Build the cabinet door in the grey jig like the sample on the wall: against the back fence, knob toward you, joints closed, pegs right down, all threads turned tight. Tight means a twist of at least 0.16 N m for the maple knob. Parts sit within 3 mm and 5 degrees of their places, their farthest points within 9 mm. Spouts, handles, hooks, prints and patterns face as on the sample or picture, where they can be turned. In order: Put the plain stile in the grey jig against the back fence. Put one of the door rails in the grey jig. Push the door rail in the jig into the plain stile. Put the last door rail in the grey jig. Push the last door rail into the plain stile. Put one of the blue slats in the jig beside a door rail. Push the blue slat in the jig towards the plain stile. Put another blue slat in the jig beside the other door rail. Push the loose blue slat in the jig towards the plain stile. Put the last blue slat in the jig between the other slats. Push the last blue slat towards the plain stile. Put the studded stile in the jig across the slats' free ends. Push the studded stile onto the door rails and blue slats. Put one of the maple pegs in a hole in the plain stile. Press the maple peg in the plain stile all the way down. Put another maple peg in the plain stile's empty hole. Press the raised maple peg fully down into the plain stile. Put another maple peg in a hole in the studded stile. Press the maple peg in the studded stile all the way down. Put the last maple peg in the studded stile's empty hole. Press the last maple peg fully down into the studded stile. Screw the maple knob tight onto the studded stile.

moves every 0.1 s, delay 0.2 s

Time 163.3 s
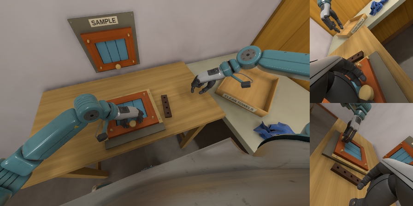C555 R551604337486599501402486510013t515527625i515567626m506543574e623540282 L473619302500600500416500445042t516482625i523425625m506425625e402592244

hold
L500500500500500500500
Lt500494500i500505500m501504500e503503499
L500500501500501500500t500489500i500510500m501510500
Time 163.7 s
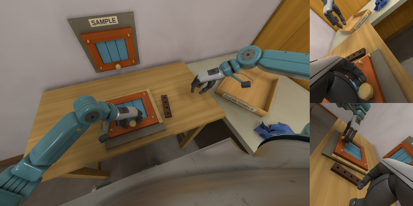C555 R551604337486599501402486510013t515527625i515567626m506543574e623540282 L473620302500600500417500445042t516482625i523425625m506425625e403593243

L500500501t500496499i500501500m500501500e505504499
Lt500486497i500506499m499506499
Lt499497500i500504500m500503500
Lt499503500
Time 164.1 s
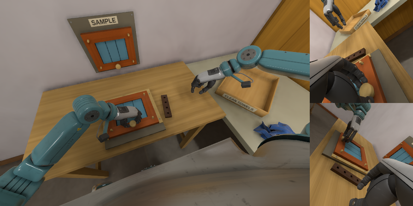C555 R551604337486599501402486510013t515527625i515567626m506543574e623540282 L473619302500600500416500446026t516472624i524432625m506432625e405594243

Lt500497500i500502500m500501500
Lt502483495i499507497m500506497
Lt503472491i498512496m499511495
Li498512496
L500500500500504500500i498514496m499513495
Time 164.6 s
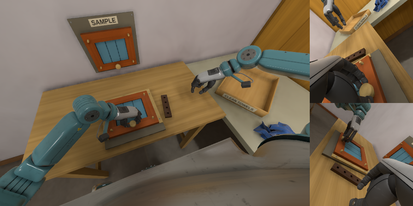C555 R551604337486599501402486510013t515527625i515567626m506543574e623540282 L473619302500600500416500446023t516472624i524433625m506434624e405594243

L500500501500511500500t502476491e503499504
L500500501500523500500t502477492i499513497m500512496
L500500500500538500500t501478493i499512497m500511497
L501500500500548500500t500480494i499511497m500510497
